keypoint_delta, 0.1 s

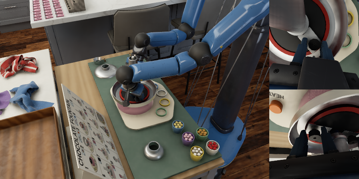R -43 720 919, -29 89 -36, 78 0 -62, 33. L -6 720 802, 22 89 41, 88 -1 -47, 33. Base. Camera 835, -2 64 76, 100 3 0

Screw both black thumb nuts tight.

R478499510530501460550501500 L524500493462500534450500492 B500500500
